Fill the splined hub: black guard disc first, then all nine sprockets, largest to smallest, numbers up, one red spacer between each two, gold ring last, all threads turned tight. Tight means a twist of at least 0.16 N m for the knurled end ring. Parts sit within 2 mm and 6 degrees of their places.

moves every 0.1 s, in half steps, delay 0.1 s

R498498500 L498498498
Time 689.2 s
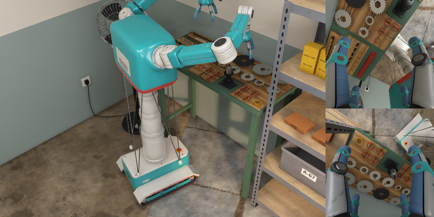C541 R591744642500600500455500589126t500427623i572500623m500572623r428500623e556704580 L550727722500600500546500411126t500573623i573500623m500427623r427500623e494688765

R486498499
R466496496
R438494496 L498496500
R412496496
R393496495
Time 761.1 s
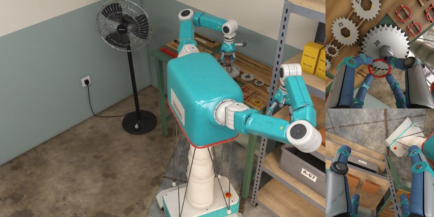C541 R615756529500600500470500595126t500427623i572500623m500572623r428500623e610723460 L580782679500600500563500423039t500526623i526500623m500474623r474500623e525734727

L509510483
L505516490
L502522494
L500520498
L498512500
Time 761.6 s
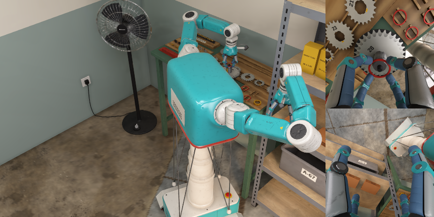C541 R615756529500600500470500595126t500427623i572500623m500572623r428500623e610723460 L581786677500600500563500423039t500526623i526500623m500474623r474500623e529737727

hold
hold
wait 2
L500500500
L500504498
L498508498
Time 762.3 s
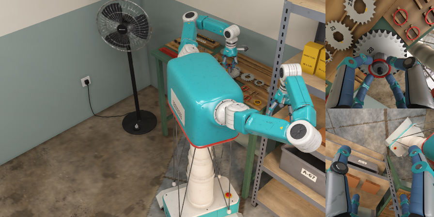C541 R615756529500600500470500595126t500427623i572500623m500572623r428500623e610723460 L582788677500600500563500423039t500526623i526500623m500474623r474500623e529738727

L498510500e498500500
L498510500e498498500
L500508498
L500508500
L498510500
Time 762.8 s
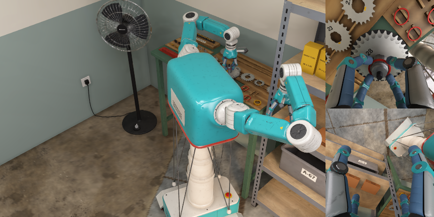C541 R615756529500600500470500595126t500427623i572500623m500572623r428500623e610723460 L581791677500600500563500423039t500526623i526500623m500473623r474500623e529738727

L498510500
L500510500
L500508500
L498508500
L498510500
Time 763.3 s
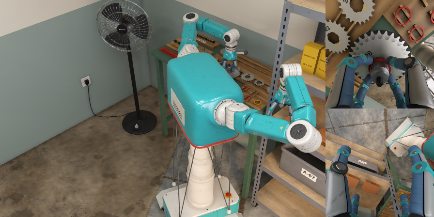C541 R615756529500600500469500595126t500427623i572500623m500572623r428500623e610723460 L581794677500600500563500423039t500526623i526500623m500473623r474500623e529739727

L500510500
L500510500
L498506500
hold
hold
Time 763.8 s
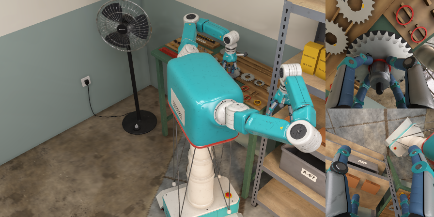C541 R615756529500600500470500595126t500427623i572500623m500572623r428500623e610723460 L581796677500600500563500423039t500526623i526500623m500474623r474500623e529741727

Lt500497499i499500500m499504499r503500499
Lt500499500m500501500r501500500
Lt500501500i501500500m500499500r499500500
Lt500503500i502500500m500497500r498500500
Lt500504500i504500500m500496500r496500500
Lt500504500i504500500r496500500
Li501500500m500497500
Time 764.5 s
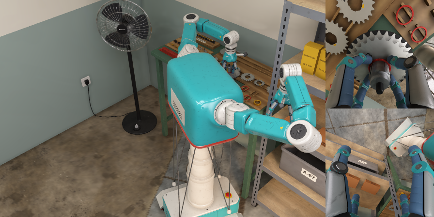C541 R615756529500600500470500595126t500427623i572500623m500572623r428500623e610723460 L581796677500600500563500423044t500529623i529500623m500471623r471500623e529740727

Lt500502500m500497500
L500494500t500505500i503500500m500494500r495500500
L500478498t500513500i512500500m500487500r485500500
L500456500t500520500i521500500m500480500r478500500
L501432510t500518500i520500500m500482500
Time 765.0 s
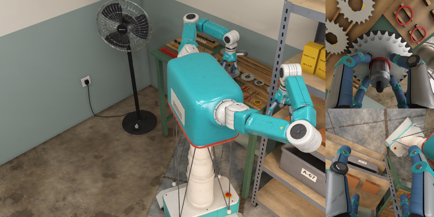C541 R615756529500600500470500595126t500427623i572500623m500572623r428500623e610723460 L581793677500600500563500423063t500538624i536500623m500462623r462500623e529739727

L502424526500502500500
L506448560500506500500
L510478592500510500500i503500500
L513494605500512500500
L513498605500512500500
